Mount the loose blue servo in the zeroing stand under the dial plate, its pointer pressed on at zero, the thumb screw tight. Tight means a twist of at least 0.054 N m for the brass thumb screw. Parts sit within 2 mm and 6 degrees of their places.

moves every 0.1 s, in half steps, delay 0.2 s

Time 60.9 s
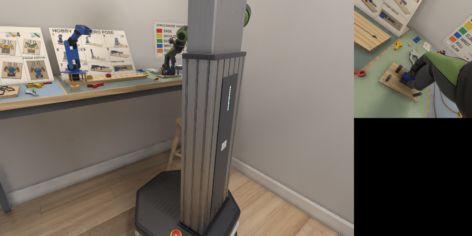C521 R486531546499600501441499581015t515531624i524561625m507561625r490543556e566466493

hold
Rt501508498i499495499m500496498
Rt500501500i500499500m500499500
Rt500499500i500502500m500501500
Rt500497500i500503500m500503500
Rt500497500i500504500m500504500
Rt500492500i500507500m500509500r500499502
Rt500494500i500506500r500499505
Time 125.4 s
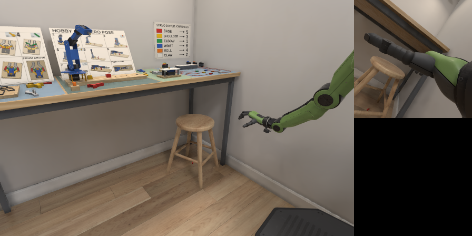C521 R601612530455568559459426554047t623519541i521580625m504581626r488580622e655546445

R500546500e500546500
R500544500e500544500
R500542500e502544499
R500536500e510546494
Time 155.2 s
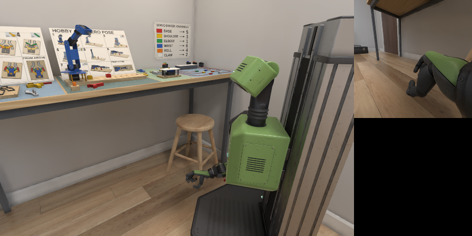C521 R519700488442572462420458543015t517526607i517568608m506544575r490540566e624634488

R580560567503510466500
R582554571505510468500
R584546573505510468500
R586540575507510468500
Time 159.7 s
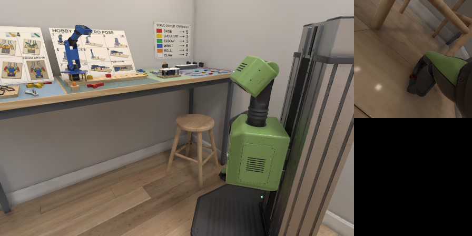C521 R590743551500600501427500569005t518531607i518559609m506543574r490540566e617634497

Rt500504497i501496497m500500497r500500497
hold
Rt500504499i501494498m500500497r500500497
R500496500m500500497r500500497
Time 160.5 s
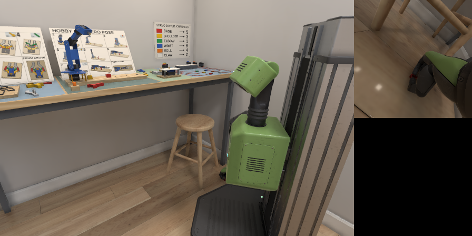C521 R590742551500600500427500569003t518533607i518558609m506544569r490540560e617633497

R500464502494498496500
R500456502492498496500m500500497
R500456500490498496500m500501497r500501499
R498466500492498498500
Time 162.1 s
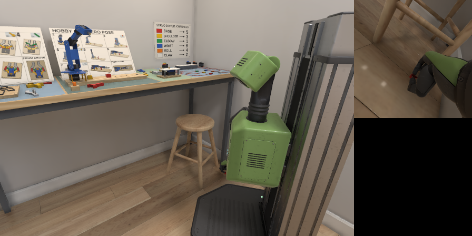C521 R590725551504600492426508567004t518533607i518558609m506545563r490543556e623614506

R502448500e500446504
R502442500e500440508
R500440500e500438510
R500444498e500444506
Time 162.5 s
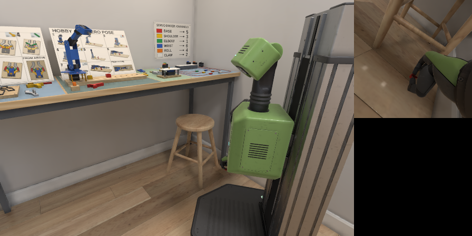C521 R590716551504600492426509567004t518533607i518558609m506545563r490543556e623605506

R500450498e500452502
R500450498e500452502
R500450500e500452500
R500448500e500448504
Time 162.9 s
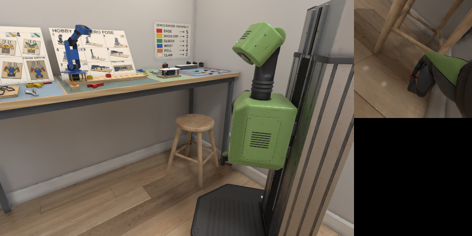C521 R590705551505599491426509567004t518533607i518558609m506545563r490543556e623594507

R500448498e500450502
R500450498e500450502
R500450498e500452502
R500452498e500454500
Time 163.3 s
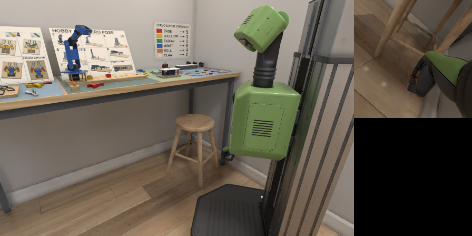C521 R590694551505599491426510567004t518533607i518558609m506545563r490543556e623583507

R500452498e500454500
R500450498e500452500
R500448500e500450502
R500448500e500448504
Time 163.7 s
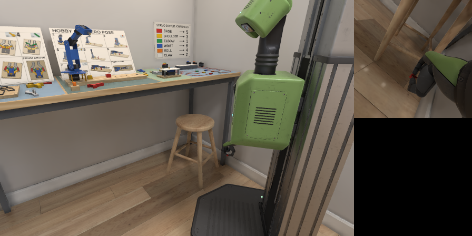C521 R590685551505599491426509567004t518533607i518558609m506545563r490543556e623574507

R502452498e500454500
R502452498e500454500
R500450498e500452500
R500448500e500450502
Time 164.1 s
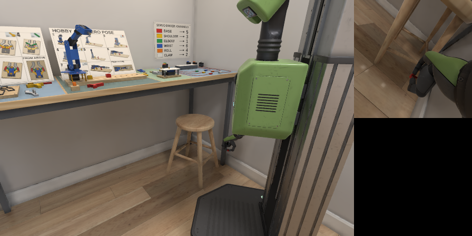C521 R590675551505599491426509567004t518533607i518558609m506545563r490543556e623564507

R500450498e500450502
R500450498e500452500
R500452498e500454500
R500450500e500450502
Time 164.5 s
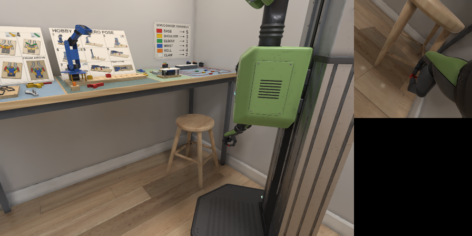C521 R590665551505599491426509567004t518533607i518558609m506545563r490543556e623554507

R500450498e500452500
R500450498e500450502
R502450498e500452500
R502448500e500450502
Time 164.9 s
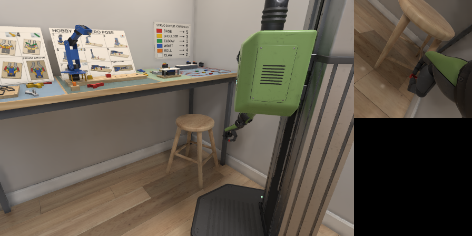C521 R590655551505599491426509567004t518533607i518558609m506545563r490543556e623544507

R500448500e500450502
R500450498e500452502
R500452498e500454500
R500452498e500454500
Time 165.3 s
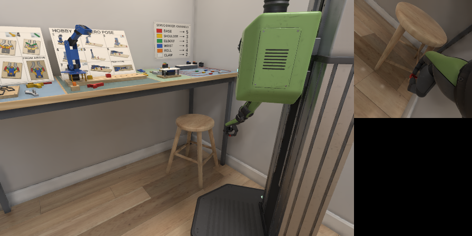C521 R590644551505599491426509567004t518533607i518558609m506545563r490543556e623534507

R500454498e500456498
R500460498e500462494
R500468500e500470494
R500476500e500476498
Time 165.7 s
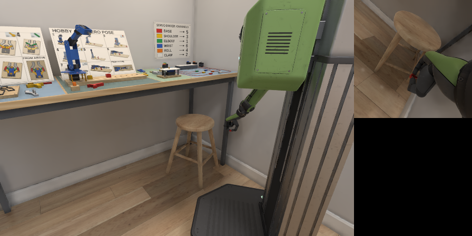C521 R590635551504600491426509567004t518533607i518558609m506545563r490543556e623524506

R502482500e500482500
R500488500
hold
hold
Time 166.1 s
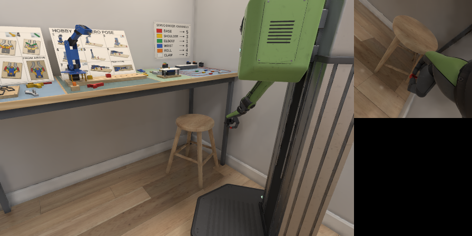C521 R590630551504600492426508567004t518533607i518558609m506545563r490543556e623519505

hold
hold
R500496500
R500492500e500492500
R500484500t500503499i501494496e500486498
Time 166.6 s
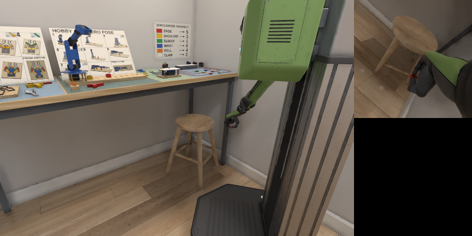C521 R590630551504600492426508567004t518533607i518558609m506545563r490543556e623518506

R500478498e500478498
R500472500e500472500
R500466500e500466500
R500458500e500458502
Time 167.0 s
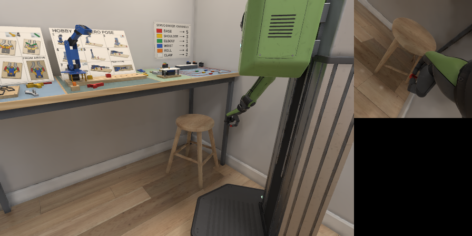C521 R590627551504600492426508567004t517533607i518558608m506545563r490543556e623516506

R500450498e500450504
R500446498e500444506
R500440500e500440508
R502444500e500444506
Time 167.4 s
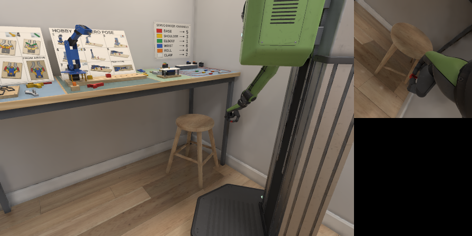C521 R590618551504600492426509567004t517533607i518558608m506545563r490543556e623507506

R500448498e500448504
R500450498e500452502
R500448498e500448504
R500448500e500450502
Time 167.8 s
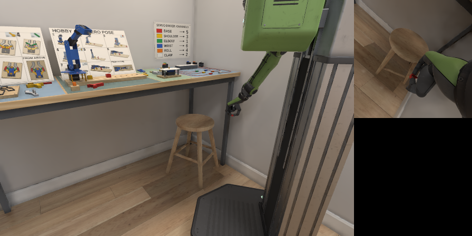C521 R590607551505599491426509567004t517533607i518558608m506545563r490543556e623496507

R500450498e500452500
R500452498e500454500
R500452498e500452500
R500450498e500452502
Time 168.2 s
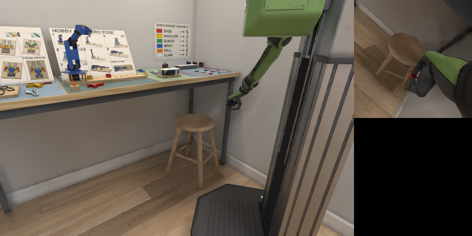C521 R590597551505599491426509567004t517533607i518558608m506545563r490543556e623486507

R500448498e500450502
R500448498e500450502
R500448500e500450502
R500452498e500454500
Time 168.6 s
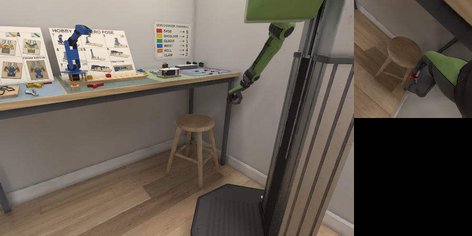C521 R590587551505599491426510567004t517533607i518558608m506545563r490543556e623476507

R500452498e500452500
R500450498e500452502
R500448500e500448504
R500448498e500450502
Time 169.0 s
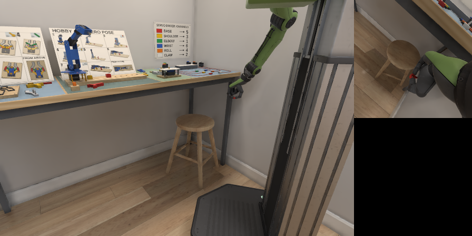C521 R590577551505599491426509567004t517533607i518558608m506545563r490543556e623466507

R502450498e500450502
R502450498e500450502
R500450498e500452502
R500450498e500452500
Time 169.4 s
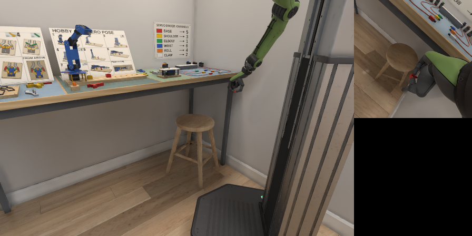C521 R590567551505599491426510567004t517533607i518558608m506545563r490543556e623456507

R500452498e500454500
R500450498e500452500
R500450500e500450502
R500450500e500450502
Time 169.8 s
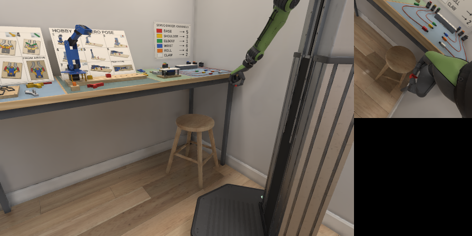C521 R590557551505599491426509567004t517533607i518558608m506545563r490543556e623446507

R500450498e500450502
R500448498e500450502
R500450498e500452502
R500452498e500454500
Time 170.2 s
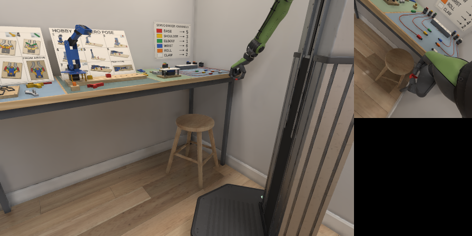C521 R590547551505599491426509567004t517533607i518558608m506545563r490543556e623436507

R500454498e500454500
R500454500e500456498
R500460500e500462494
R502468498e500470494
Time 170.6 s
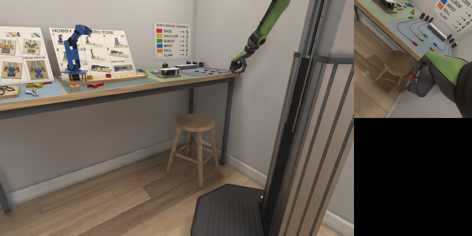C521 R590537551504600491426509567004t517533607i518558608m506545563r490543556e623426506

R502476498e500476498
R500484500e500482500
R498490502e500490502
hold
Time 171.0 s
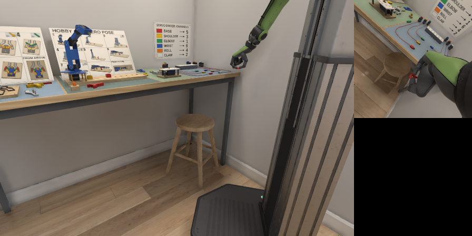C521 R590531550504600492426508567004t517533607i518558608m506545563r490543556e623420505

R500498500
hold
hold
R496446504486498494500
R490408508474494487500
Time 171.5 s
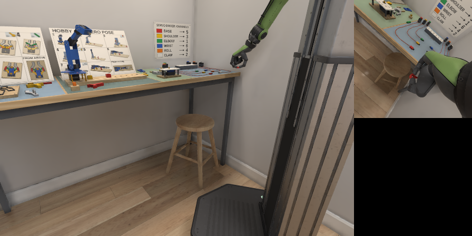C521 R590530551504600492426508567004t517533607i518558608m506545563r490543556e623419506

R486428504478494487500
R492474498
hold
R504496498498500500500
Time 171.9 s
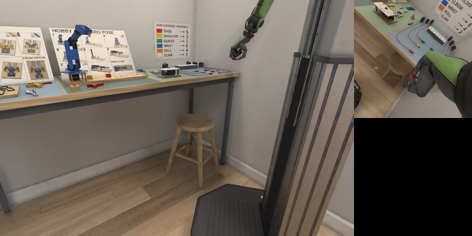C521 R588518551511597480425521563004t517533607i518558608m506545563r490543556e618402517

hold
R498500502500500500500
hold
B508500500
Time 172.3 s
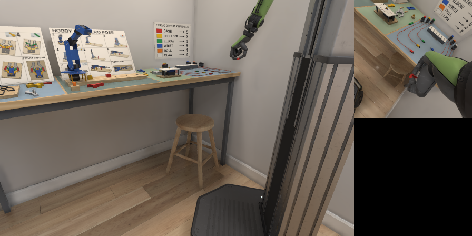C521 R589518551511597479425522563004t517533607i518558608m506545563r490543556e618401518

B522500500
B538500500
B550500500
B558500501
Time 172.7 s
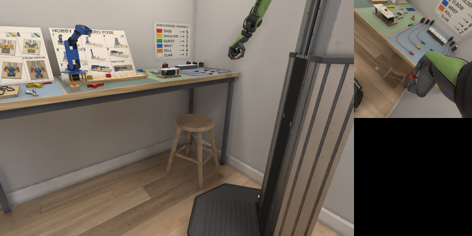C521 R584518552511597480425521563004t517533607i518558608m506545563r490543556e614401519

B561500501
B559500501
B553500500
B543500500
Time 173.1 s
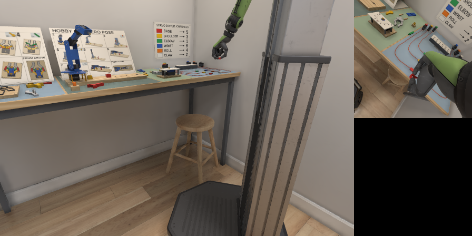C521 R559518558511597479425522563004t517533607i518558608m506545563r490543556e592401525

B529500500
hold
hold
hold
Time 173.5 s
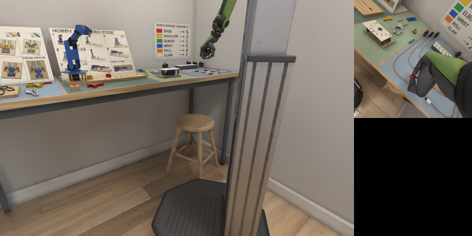C521 R544518563512597479425522563004t517533607i518558608m506545563r490543556e575401529

hold
hold
hold
hold
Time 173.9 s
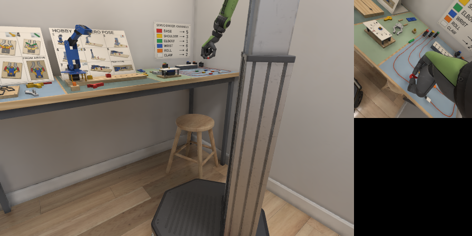C521 R546518562511597480425522563004t517533607i518558608m506545563r490543556e574401529

hold
hold
R490506508504510502500
R475512517510524502500t500504497i501495497
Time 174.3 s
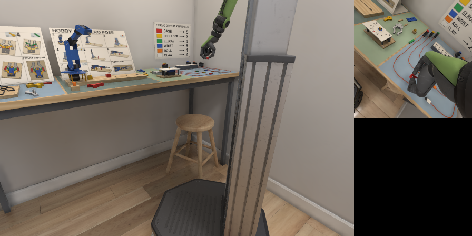C521 R545518562511597480425522563004t517533607i518558608m506545563r490543556e574401529

R463516525514538504500
R457518529516546507500
R455518527518550507500
R455516525516552507500
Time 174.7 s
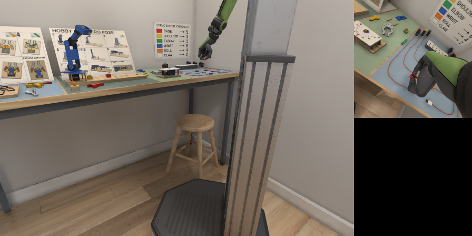C521 R539520566505599485439515577003t518533606i518558608m506545563r490543556e575405527

R453512520514552508500
R453510516514552508500
R452508510512552508500
R452506506510552510500
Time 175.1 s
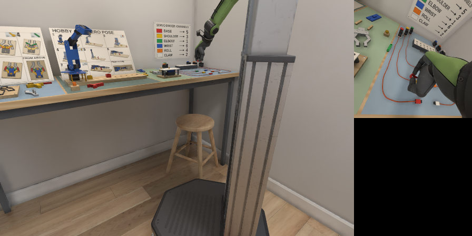C521 R530523571496600495470503595003t518533606i518558608m506545563r490543556e575414523

R452502500510554510500
R452498496508554510500
R450496490506554510500
R450494484506552510500
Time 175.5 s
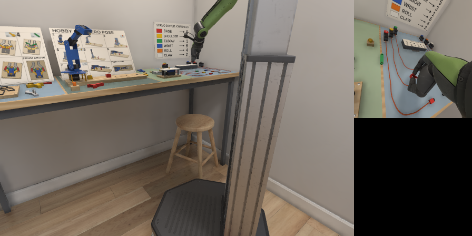C521 R520524572489599505508496600003t518533606i518558608m506545563r490543556e571425518

R447490476504552508500
R447486470502554508500
R443482462502554508500
R443480458500554506500
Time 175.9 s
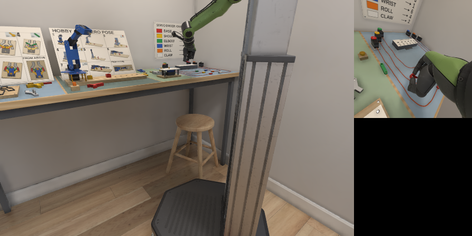C521 R509523569485598513545495589003t518533606i518558608m506545563r490543556e563436514

R441478454498554504500
R442476450496554504500
R442474444494554500500
R444478442490552498500
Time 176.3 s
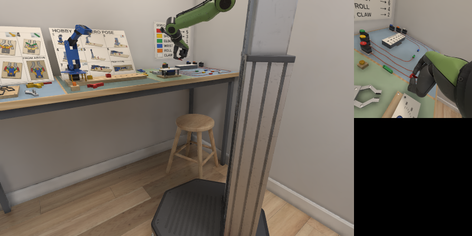C521 R498518560487598518576498565003t518533606i518558608m506545563r490543556e551446509

R452500448486550490500
R465522461483544483500
R483536473481532483500
R499538484484518485500
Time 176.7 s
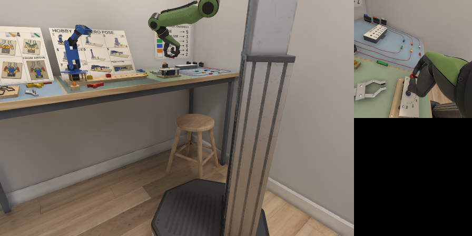C521 R488516549497599514594499534003t518533606i518558608m506545563r490543556e533452504

R506526492490508492500
hold
hold
R500500500500500500500
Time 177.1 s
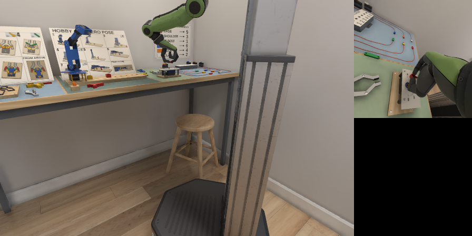C521 R487523546506600504597493522003t518533606i518558608m506545563r490543556e519453502

hold
hold
R494504494498502500500
R488510488496506500500
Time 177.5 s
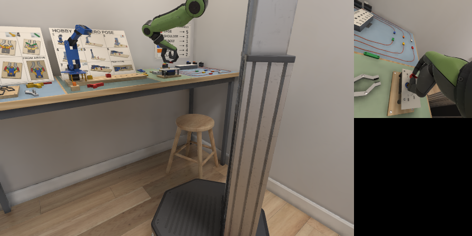C521 R487523546506600504597493522003t518533606i518558608m506545563r490543556e519453502

R486518488496508500500t500503499i501494497
R490520492496506500500
R496520496
R498516498
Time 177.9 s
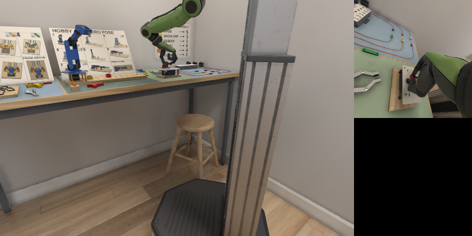C521 R485525544507600502598493519004t518533606i518558608m506545563r490543556e515453501

R500510500
R500506500500500500500
R500504500500500500500
R500504500
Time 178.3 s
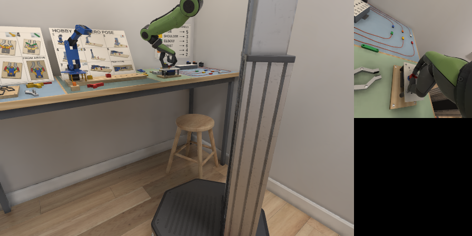C521 R485528543507600500598494518004t517533607i518558608m506545563r490543556e513453501

R500504500
R500504500
R500504500500500500500
hold
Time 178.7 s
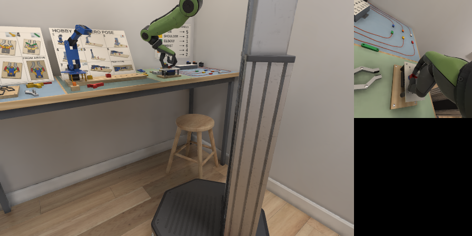C521 R485529543506600500598494518004t517533607i518558608m506545563r490543556e512453501

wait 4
R500500500500500500500
hold
hold
Rt500502499i501497498
Rt501500500i500499500
Rt500498500i500501500
Rt500497500i500503500
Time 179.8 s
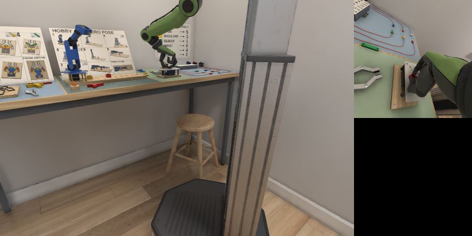C521 R485530543506600500598494518004t517533607i518558608m506545563r490543556e512452501

Rt500495501i500504499
Rt499495500i499506499m500499503r500499502
Rt500499500m500500506r500499505
Rt500501499m500500506r500499505
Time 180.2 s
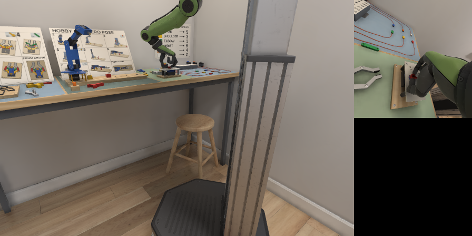C521 R485530543506600500598494518009t518530607i518561608m506545563r490543556e512452501

R498494498m500500506r500499506
R498484498m500499505r500499505
R500482500502500498500m500500504r500499504
R502488500
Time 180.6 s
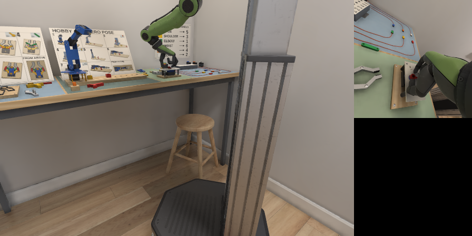C521 R485529543506600500598494518012t517528607i517566607m506544570r490541561e512453501

Rr500500501
Rm500500501
hold
R500500500504500504500t500505500i501495500
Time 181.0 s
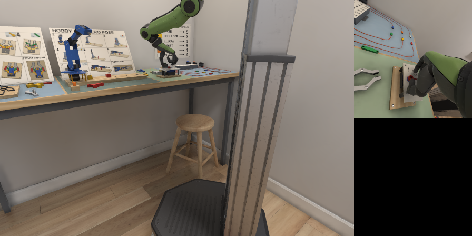C521 R485527543507600501598493518012t518528606i517566607m506544574r490540566e513453501

R500498500512498510500
R502496498514498512500i500495500
Ri500495500
Rt500501500i500495500
Rt500501500i501495500
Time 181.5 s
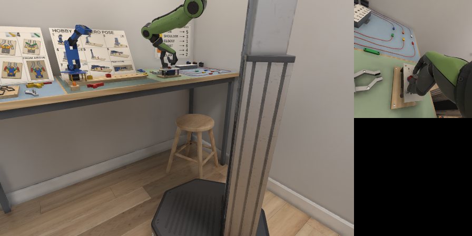C521 R485526543502600507598497519005t518533606i518561608m506544574r490540566e518454500

Rt500503500i501495500
R500500500t500503500i501495500
Rt500503500i500495500
Rt500503500
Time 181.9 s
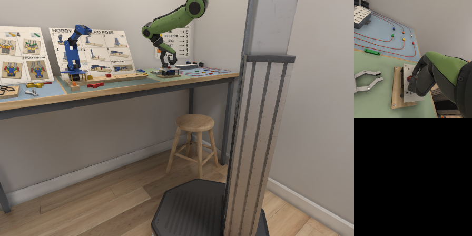C521 R485526543501600508598498519000t518535607i519556608m506544574r490540566e519454500

R500502500t500503500
R500506500t500504500
R500508500t500505500
R500508500t500501499i500498499
